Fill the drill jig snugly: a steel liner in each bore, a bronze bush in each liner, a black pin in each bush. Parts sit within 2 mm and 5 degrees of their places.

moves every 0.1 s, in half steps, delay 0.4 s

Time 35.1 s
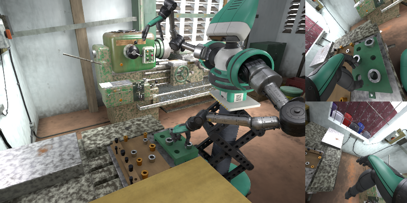C524 R498522542500600501401500489096t515488623i521606624m504606625r487607622l472604602e543534600 L532644438500600501580501440046t515484624i524423625m507423625r490460562l478460556e622574379

L407528468499482502500
L421526473499484502500r500500501
L450524481499488502500
L474520489498492503500
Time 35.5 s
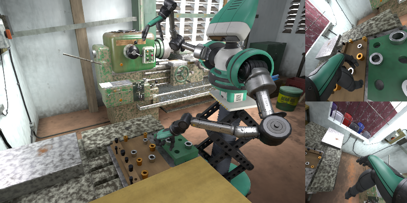C524 R498522542500600501401500489096t515488623i521606624m504606625r487607622l472604602e543534600 L511648432501600501588500452046t515484624i524423625m507423625r490460565l479460558e612591387

L492514494
L498506496
hold
hold
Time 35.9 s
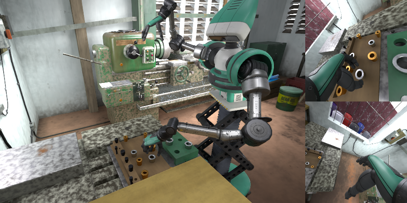C524 R498522542500600501401500489096t515488623i521606624m504606625r487607622l472604602e543534600 L498653427501600501592500461046t515484624i524423625m507423625r490460566l479460559e601599394

hold
L500514500t500497500i500502500m500502500
L500526500501500498500t500495500i500504500m500504500
L502526501i500505500m500504500
L500510500t500496500i500504500m500504500
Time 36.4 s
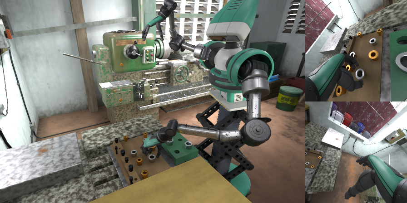C524 R498522542500600501401500489096t515488623i521606624m504606625r487607622l472604602e543534600 L497654427499600500592501462046t515484624i524423625m507423625r490460566l479460559e600599395

L501502498t500496500i500504500m500504500
Li500504500m500504500
Lt499496500i500504500m500499500
L500500500t499500500i499500500m499500500
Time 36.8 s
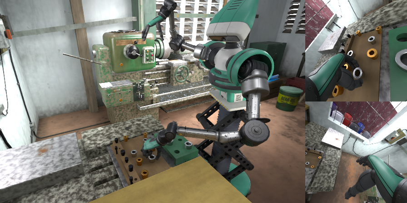C524 R498522542500600501401500489096t515488623i521606624m504606625r487607622l472604602e543534600 L497658427500600501592500462037t515480624i524427625m507427625r490460566l479460559e600600396

Lt500493499i499502500m500503499r500500499l500500499
Lt502487497i499505499m500507498r500500497l500500497
Lt502485496i499507498m500507498
L500498500t501485496i499508498m500508498r500500497
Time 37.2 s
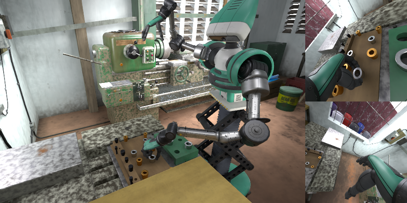C524 R498522542500600501401500489096t515488623i521606624m504606625r487607622l472604602e543534600 L497658427500600501592500462033t515478625i524431625m507429625r490460566l479460559e600601396

L500488503r500500497l501499498
L503474510t501485497l501499498
L509462526m499508498r500500497l501499498
L516456546500504500500r500499497l500500498
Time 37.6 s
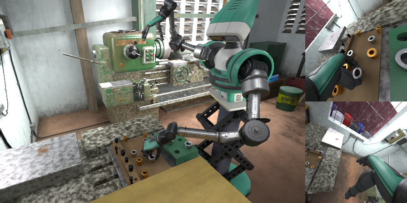C524 R498522542500600501401500489096t515488623i521606624m504606625r487607622l472604602e543534600 L497658427500600501592500462030t516476624i524431625m506430625r490460563l478460557e600601396

L524456569t501483496i499508498m500509497l500500498
L531458584500506500500m500509497r500499497l500500498
L534464593500506500500l500499498
L534472593500506500500
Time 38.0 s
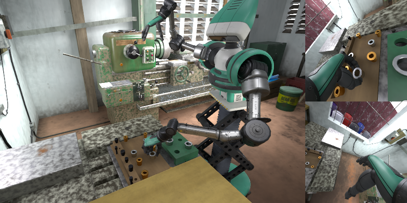C524 R498522542500600501401500489096t515488623i521606624m504606625r487607622l472604602e543534600 L498653430500600501592500462030t515476624i524431625m506430625r490460560l479459554e600600395

L533484595500506500500r500499499l500499499
L532492592503506500500
L531502584503506500500
L526510570
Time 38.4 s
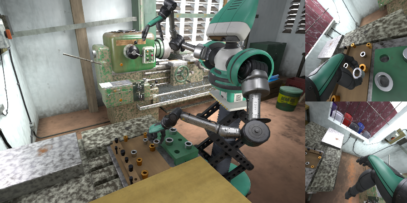C524 R498522542500600501401500489096t515488623i521606624m504606625r487607622l472604602e543534600 L504645446500600500591500458030t515476624i524431625m506430625r490459557l478459552e601601396

L518514547500504500500
L510512527
L503508510
L500504503
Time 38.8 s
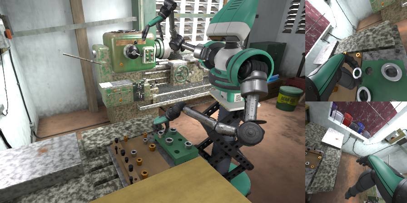C524 R498522542500600501401500489096t515488623i521606624m504606625r487607622l472604602e543534600 L510645464500600501589501455030t515476624i524431625m506430625r490458556l478458551e600606402

hold
hold
hold
L501502498
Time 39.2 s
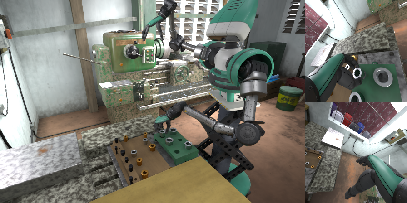C524 R498522542500600501401500489096t515488623i521606624m504606625r487607622l472604602e543534600 L512647469500600501589501453030t515476624i524431625m506430625r490458556l478458551e600608405

L503504500
L503508500
L502510501
L500514500
L500516500
hold
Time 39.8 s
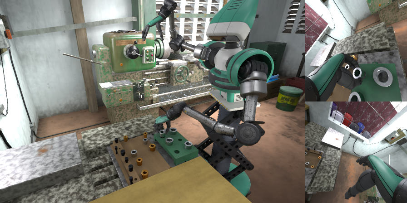C524 R498522542500600501401500489096t515488623i521606624m504606625r487607622l472604602e543534600 L512648469500600501588501453030t515476624i524431625m506430625r490458556l478458551e600609405

L501510498
hold
hold
hold
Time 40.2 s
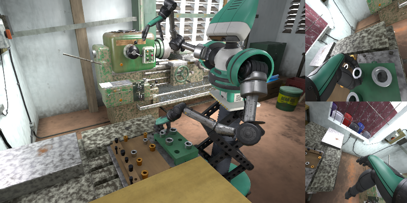C524 R498522542500600501401500489096t515488623i521606624m504606625r487607622l472604602e543534600 L512650469500600502588501453030t516476624i524431625m506430625r490458556l478458551e601609405

L500500500t500491498i500504499m500504499
L500498500t501500500i500500501m500501500
L500496500t500501500i500499500m500499500
L500492500t500501500i500498500m500498500
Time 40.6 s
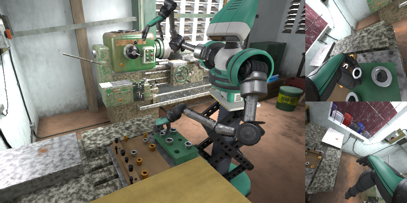C524 R498522542500600501401500489096t515488623i521606624m504606625r487607622l472604602e543534600 L512650469500600502588501453030t516476624i524431625m506430625r490458556l478458551e601609406

L500484500t500502500i500498500m500498500
L500478500t500502500i500497500m500497500
L495476497t500503500
L488476489500498500500i500497500m500498500r500501504l501502502
